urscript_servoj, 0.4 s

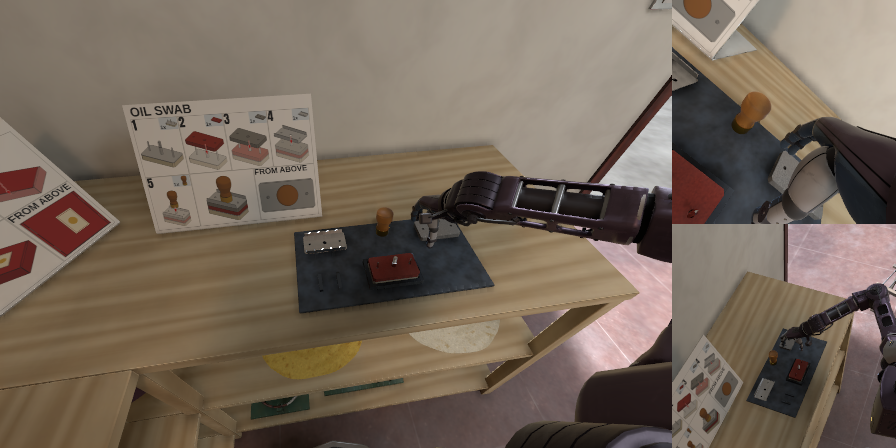R joints 101 76 -120 111 -127 47 -120, 484 -337 72, 0 2 -100, 99 -14 0, 68, tips 13 -1 105, 20 80 106, 6 80 105, -8 34 55, -18 33 50. Torso joints 638. Camera 127 -27 540, 66 -20 -72, -29 -96 0
servoj([1.7703, 1.3335, -2.0890, 1.9424, -2.2139, 0.8243, -2.0881])
rq_move(39)
set_thumb([0.013, -0.001, 0.105])
set_index([0.020, 0.080, 0.106])
set_middle([0.006, 0.080, 0.105])
set_ring([-0.008, 0.034, 0.055])
set_little([-0.018, 0.033, 0.050])
set_torso([0.638])

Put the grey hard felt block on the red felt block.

servoj([1.7606, 1.2917, -2.1378, 1.6608, -2.0394, 0.6523, -2.3325])
rq_move(38)
set_little([-0.017, 0.033, 0.050])
set_torso([0.640])
